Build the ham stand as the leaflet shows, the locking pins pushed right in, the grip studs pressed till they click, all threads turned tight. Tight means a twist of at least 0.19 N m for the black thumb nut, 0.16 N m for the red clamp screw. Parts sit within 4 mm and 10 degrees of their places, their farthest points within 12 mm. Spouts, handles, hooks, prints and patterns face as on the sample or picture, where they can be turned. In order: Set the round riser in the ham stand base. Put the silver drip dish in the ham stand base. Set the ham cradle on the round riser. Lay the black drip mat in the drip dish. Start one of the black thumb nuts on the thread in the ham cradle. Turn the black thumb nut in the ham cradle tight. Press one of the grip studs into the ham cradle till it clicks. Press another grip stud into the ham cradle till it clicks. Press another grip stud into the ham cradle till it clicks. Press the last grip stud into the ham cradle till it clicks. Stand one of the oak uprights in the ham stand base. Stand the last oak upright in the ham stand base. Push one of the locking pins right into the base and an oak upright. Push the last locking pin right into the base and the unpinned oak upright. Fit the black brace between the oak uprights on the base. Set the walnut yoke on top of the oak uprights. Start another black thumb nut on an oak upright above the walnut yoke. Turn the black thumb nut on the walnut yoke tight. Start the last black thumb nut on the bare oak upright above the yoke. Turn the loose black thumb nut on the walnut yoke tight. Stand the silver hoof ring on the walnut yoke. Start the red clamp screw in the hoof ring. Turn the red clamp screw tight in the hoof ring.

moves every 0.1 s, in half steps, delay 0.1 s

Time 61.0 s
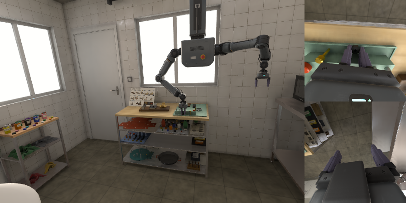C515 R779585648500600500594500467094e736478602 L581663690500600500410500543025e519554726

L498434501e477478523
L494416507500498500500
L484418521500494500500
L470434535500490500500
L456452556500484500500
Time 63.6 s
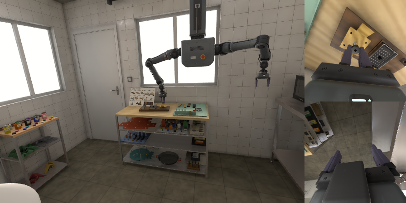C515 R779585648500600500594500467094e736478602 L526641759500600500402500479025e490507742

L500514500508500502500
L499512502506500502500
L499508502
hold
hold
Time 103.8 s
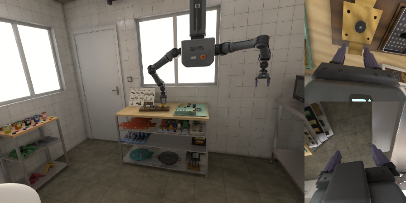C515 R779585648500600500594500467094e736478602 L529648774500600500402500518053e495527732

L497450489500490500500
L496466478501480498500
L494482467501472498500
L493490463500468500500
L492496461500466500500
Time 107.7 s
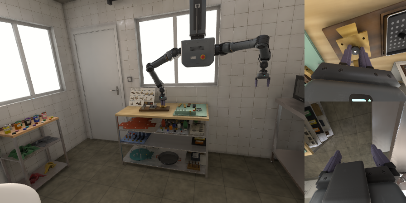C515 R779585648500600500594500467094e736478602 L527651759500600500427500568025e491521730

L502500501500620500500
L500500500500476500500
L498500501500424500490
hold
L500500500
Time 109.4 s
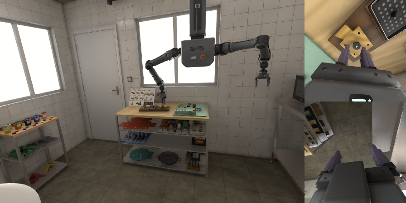C515 R779585648500600500594500467094e736478602 L528643757500600500452500588035e489512733

L550492424500502500500
L554496417500502500500
L556498416500502500500
L558498414500502500500
L557498414500502500500
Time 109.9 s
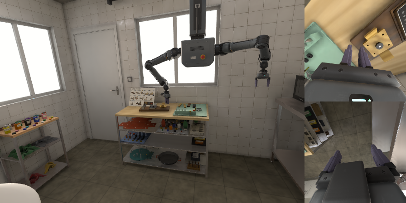C515 R779585648500600500594500467094e736478602 L541640738500600500454500589023e488513730

L556498416500502500500
L556500416
L555500418500502500500
L550502424
L542504437500502500500
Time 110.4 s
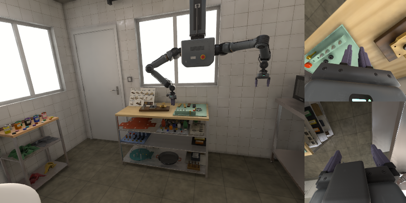C515 R779585648500600500594500467094e736478602 L556639715500600500455500589023e490523720

L527512462
L513518481
L503514495
hold
hold
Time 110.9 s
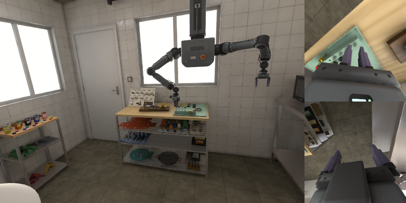C515 R779585648500600500594500467094e736478602 L563642705499600500456500590023e493530713

hold
L502512501
L502524501
L502536501
L500540500
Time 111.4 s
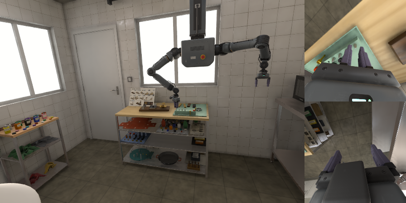C515 R779585648500600500594500467094e736478602 L563646705500600500456500590023e494532712

L502534501499500498500
L500524500
L500512500
L501504498
hold
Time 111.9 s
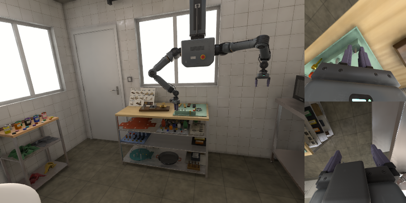C515 R779585648500600500594500467094e736478602 L563653705501600500456501590023e497536710

L499500502500500500477
L500500500
hold
hold
hold
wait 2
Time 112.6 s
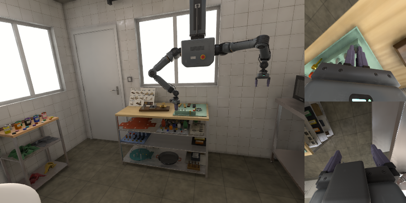C515 R779585648500600500594500467094e736478602 L563653705501600500456500590012e497536710

hold
L500478500
L499458504500502500500
L492456514500510500500
L486466529500520500500
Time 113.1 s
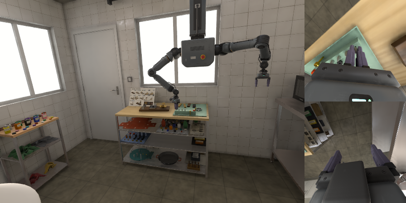C515 R779585648500600500594500467094e736478602 L563648705501600500456500590011e495533712

L474478557500540500500
L461490583500556500500
L454498600500566500500
L451500603500572500500
L451498603500572500500
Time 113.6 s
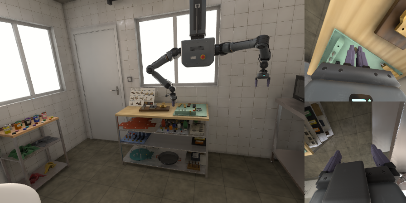C515 R779585648500600500594500467094e736478602 L555643723500600500497500600012e491524724

L451498605500572500500
L453500605500572500500
L453500603500572500500
L456502594500566500500
L463504581500556500500
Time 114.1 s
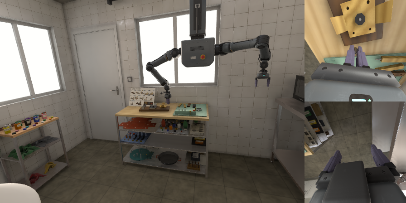C515 R779585648500600500594500467094e736478602 L542643751500600500561500579012e491517735

L477514554502536501500
L488520530502520501500
L495516509
L497504503500502500500
hold
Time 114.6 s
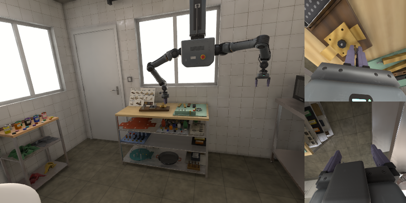C515 R779585648500600500594500467094e736478602 L536646764500600500582500557012e493519738

L500500500
L501502498
L501506498
L501508498
L501510498
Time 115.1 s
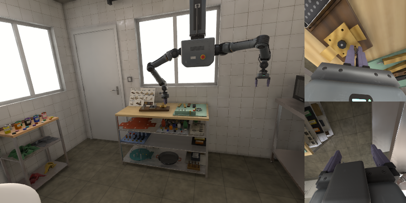C515 R779585648500600500594500467094e736478602 L536647764500600500583500556012e493520738

L499512498
L501512498
L500510500
L500510500
L500512500
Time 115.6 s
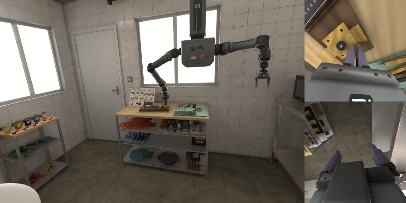C515 R779585648500600500594500467094e736478602 L536650764500600500583500556012e494522737

L500512500
L500510500
L500500500
hold
hold
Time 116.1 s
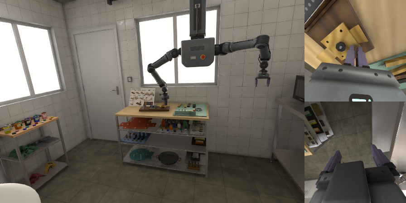C515 R779585648500600500594500467094e736478602 L536651764500600500583500556012e495523737

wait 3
L500502500
L500506500
L501512498
L501516498
L501520498
L501524498
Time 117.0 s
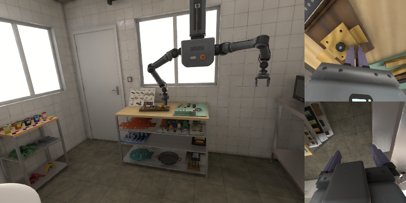C515 R779585649500600500594500467094e736478602 L536652764500600500583500556012e495523737

L501524498
L501522498
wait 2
L501512498
L501504498500500500511
L501502498
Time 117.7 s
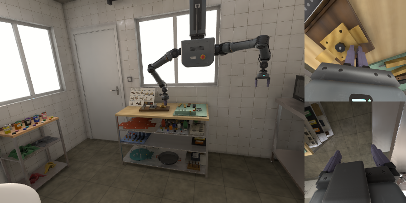C515 R779585649500600500594500467094e736478602 L536652764500600500583500556012e495524737

hold
hold
hold
L504502501
hold
hold
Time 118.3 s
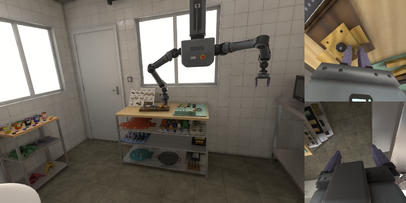C515 R779585648500600500594500467094e736478602 L535652763500600500583500556022e495524737

L504484501
L504464501
L498444499
L502434494
L515442475500496500500
